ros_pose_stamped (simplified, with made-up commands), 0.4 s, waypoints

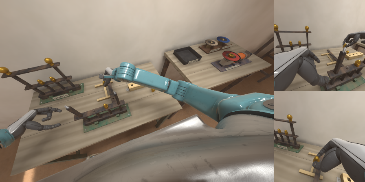R 505 35 209, 6 57 -82, 99 -11 0, 8, tips 15 30 124, 16 61 125, 7 45 63. L 376 282 203, 0 -71 -70, -100 0 0, 37, tips 15 -11 124, 15 -83 126, 6 -44 74. Base. Head -21 57. Camera 125 -25 634, 51 -19 -84, -35 -94 0
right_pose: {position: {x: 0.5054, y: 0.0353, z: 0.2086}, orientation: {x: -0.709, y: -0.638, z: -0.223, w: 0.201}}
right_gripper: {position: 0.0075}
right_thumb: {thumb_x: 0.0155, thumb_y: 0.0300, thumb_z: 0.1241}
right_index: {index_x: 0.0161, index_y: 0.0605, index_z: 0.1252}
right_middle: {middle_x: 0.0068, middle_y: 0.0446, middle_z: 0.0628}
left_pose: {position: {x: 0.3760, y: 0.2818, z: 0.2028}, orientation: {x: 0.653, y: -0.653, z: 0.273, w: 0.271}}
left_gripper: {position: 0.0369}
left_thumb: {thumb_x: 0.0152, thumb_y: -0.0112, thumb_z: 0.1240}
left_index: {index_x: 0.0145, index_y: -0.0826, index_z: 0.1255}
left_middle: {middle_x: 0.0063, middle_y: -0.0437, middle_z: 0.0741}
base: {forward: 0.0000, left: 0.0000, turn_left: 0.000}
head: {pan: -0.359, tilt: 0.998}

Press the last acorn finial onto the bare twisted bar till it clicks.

right_pose: {position: {x: 0.4143, y: 0.1048, z: 0.2279}, orientation: {x: -0.656, y: -0.692, z: -0.204, w: 0.221}}
right_gripper: {position: 0.0000}
right_thumb: {thumb_x: 0.0165, thumb_y: 0.0458, thumb_z: 0.1191}
right_index: {index_x: 0.0176, index_y: 0.0451, index_z: 0.1195}
right_middle: {middle_x: 0.0068, middle_y: 0.0446, middle_z: 0.0627}
left_pose: {position: {x: 0.3761, y: 0.2819, z: 0.2026}, orientation: {x: 0.653, y: -0.653, z: 0.273, w: 0.271}}
left_gripper: {position: 0.0366}
left_thumb: {thumb_x: 0.0145, thumb_y: -0.0113, thumb_z: 0.1240}
left_index: {index_x: 0.0146, index_y: -0.0825, index_z: 0.1251}
left_middle: {middle_x: 0.0063, middle_y: -0.0434, middle_z: 0.0738}
base: {forward: -0.0001, left: 0.0001, turn_left: 0.000}
head: {pan: -0.357, tilt: 0.998}
